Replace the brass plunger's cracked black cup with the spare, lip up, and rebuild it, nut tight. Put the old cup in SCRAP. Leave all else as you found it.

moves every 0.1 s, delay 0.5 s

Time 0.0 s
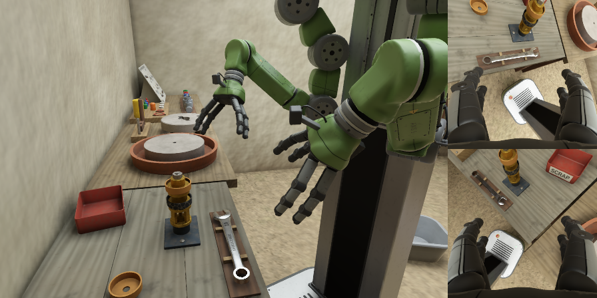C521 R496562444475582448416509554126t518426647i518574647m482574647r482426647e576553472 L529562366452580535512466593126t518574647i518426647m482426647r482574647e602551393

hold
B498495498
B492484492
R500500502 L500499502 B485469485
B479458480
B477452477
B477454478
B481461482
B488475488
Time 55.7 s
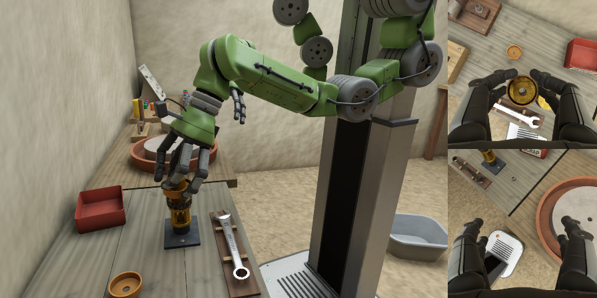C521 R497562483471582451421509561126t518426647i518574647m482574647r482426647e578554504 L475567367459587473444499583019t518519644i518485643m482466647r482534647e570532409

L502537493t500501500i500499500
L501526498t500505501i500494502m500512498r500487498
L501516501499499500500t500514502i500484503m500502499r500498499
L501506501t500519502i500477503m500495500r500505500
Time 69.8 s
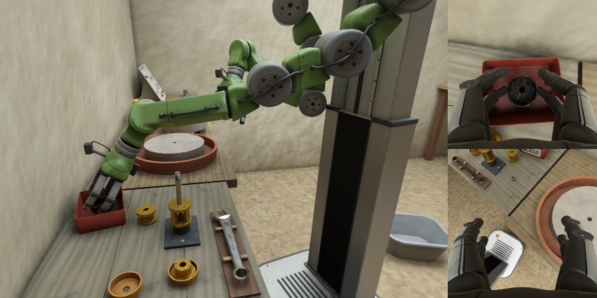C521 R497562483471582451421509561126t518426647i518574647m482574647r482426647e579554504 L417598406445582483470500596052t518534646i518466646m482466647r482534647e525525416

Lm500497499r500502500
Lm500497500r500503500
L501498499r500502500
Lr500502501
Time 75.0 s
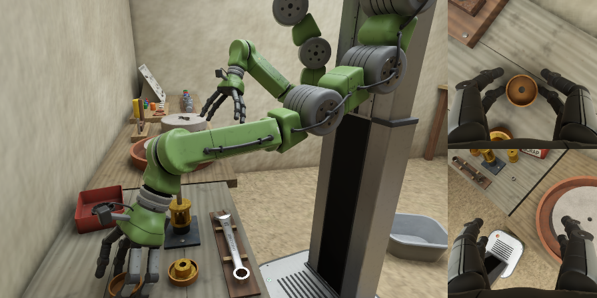C521 R497562483471582451421509561126t518426647i518574647m482574647r482426647e578555504 L452602344460585466435500576060t518538646i518462646m482462646r482538647e547536397

L501498501t500509502
L501490501i500482504
L501481502
L503467507500502500500m500502500r500498500
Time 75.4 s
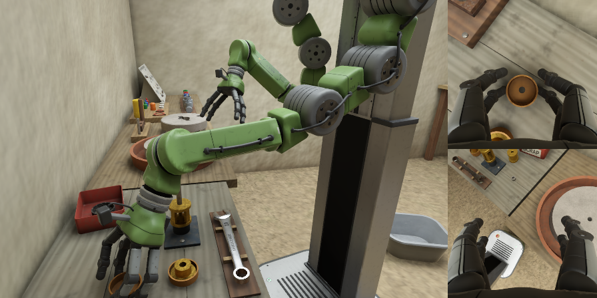C521 R497562483471582451421509561126t518426647i518574647m482574647r482426647e578555504 L452602344460585466435500576045t518531646i518470646m482466646r482534647e547536397

L507459514500503499500
L511454522500505500500m500503500r500497500
L514455528500506500500
L516458533500506500500m500504500
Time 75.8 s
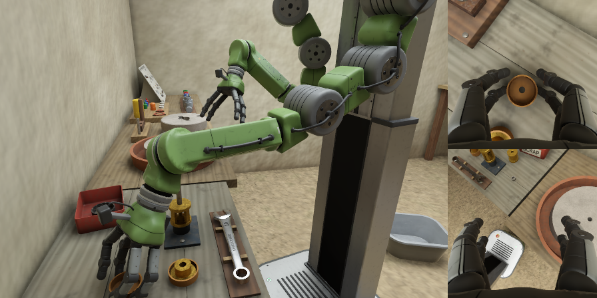C521 R497562483471582451421509561126t518426647i518574647m482574647r482426647e578555504 L452601344460585466435500576046t518532646i518470646m482465647r482534647e547536397

L517460536500506499500r500496499
L518463539500507499500
L519466540500507499500m500505499
L520470543500506499500r500495499
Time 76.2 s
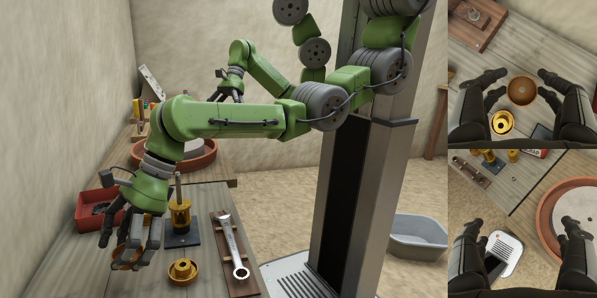C521 R497562483471582451421509561126t518426647i518574647m482574647r482426647e578555504 L454585350458585468438500578049t518533646i518467646m482465647r482535647e552534400

L520474544500506500500
L518483540501505500500
L515493532501503499500m500505499
L509503520501502499500m500506499
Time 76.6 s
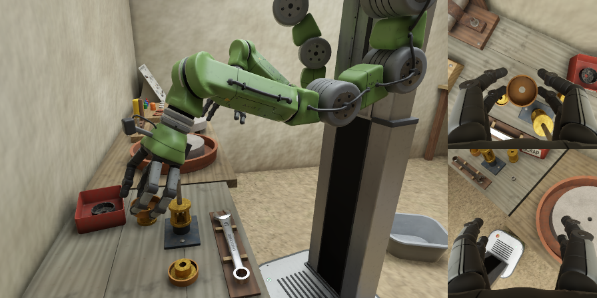C521 R497562483471582451421509561126t518426647i518574647m482574647r482426647e578555504 L460570362456585470444500583049t518533646i518467646m482465647r482535647e560533406

L505509509r500494499
L502508502
hold
Lr500494500
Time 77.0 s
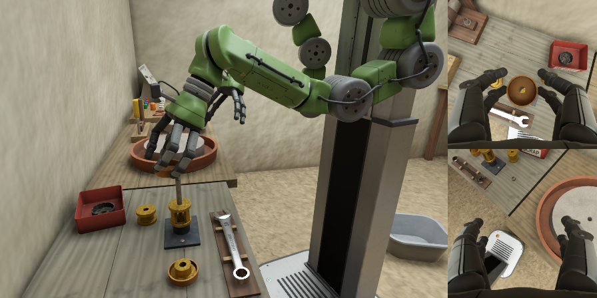C521 R497562483471582451421509561126t518426647i518574647m482574647r482426647e578555504 L468559380453585474452500588050t518533646i518467646m482466647r482534646e569533412

Lm500506499r500493500
hold
Lm500507499
L501500500
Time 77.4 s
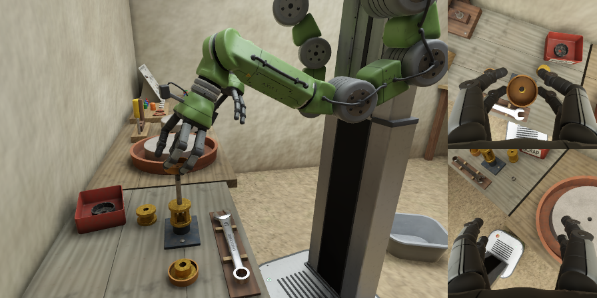C521 R497562483471582451421509561126t518426647i518574647m482574647r482426647e578555504 L471561387453585476454500589050t518533646i518467646m482466647r482534646e572534413

L501501500r500493499
L501502500
L501504500
L501508500r500492498
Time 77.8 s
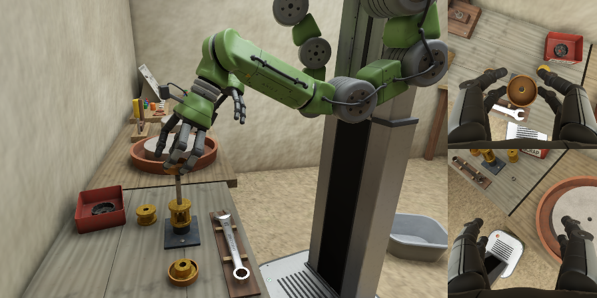C521 R497562483471582451421509561126t518426647i518574647m482574647r482426647e578555504 L471561387453585476454500589050t518533646i518467646m482466647r482534647e571534413

L502514500m500508499
L501520500
L501525500
L501528500
